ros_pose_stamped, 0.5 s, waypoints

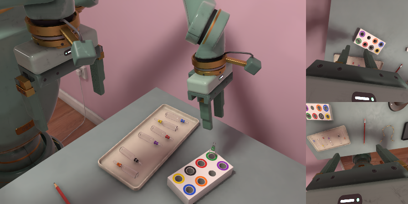R 461 -24 266, 0 0 -100, 0 -100 0, 110. L 610 229 140, 23 0 -97, 0 -100 0, 42. Camera 788 -223 561, -48 61 -63, 78 62 1
right_pose: {position: {x: 0.4611, y: -0.0242, z: 0.2656}, orientation: {x: 1.000, y: 0.000, z: -0.001, w: 0.001}}
right_gripper: {position: 0.1100}
left_pose: {position: {x: 0.6101, y: 0.2287, z: 0.1402}, orientation: {x: 0.994, y: 0.001, z: 0.114, w: 0.002}}
left_gripper: {position: 0.0421}

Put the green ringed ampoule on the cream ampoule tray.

right_pose: {position: {x: 0.4602, y: -0.0243, z: 0.2657}, orientation: {x: 1.000, y: 0.000, z: -0.001, w: 0.000}}
left_pose: {position: {x: 0.6257, y: 0.2190, z: 0.1138}, orientation: {x: 0.991, y: -0.003, z: 0.131, w: 0.005}}
